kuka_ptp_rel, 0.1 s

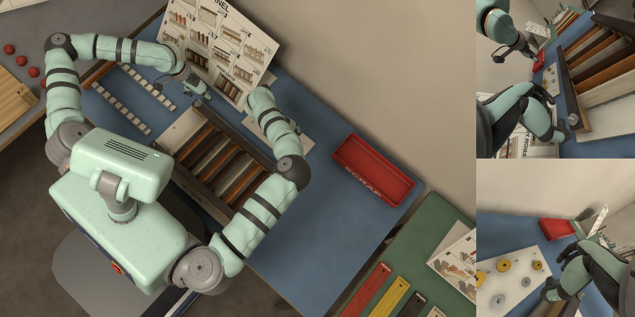R joints 107 26 -109 76 -128 105 -75, 558 -99 938, 1 0 -100, 38 -92 0, 19, tips 14 17 91, 14 62 91, 5 36 62. L joints 60 72 -59 112 109 -57 -5, 457 182 942, 0 -1 -100, -38 92 0, 20, tips 13 -17 91, 14 -62 92, 5 -37 62. Torso joints 259. Base. Camera 6 -306 2305, 27 18 -95, 67 -74 5

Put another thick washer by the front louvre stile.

R: PTP_REL {A1 -0.32, A2 -0.23, A3 -0.05, A4 -0.27, A5 -0.09, A6 -0.19, A7 0.15}
R: GRIP(19.4)
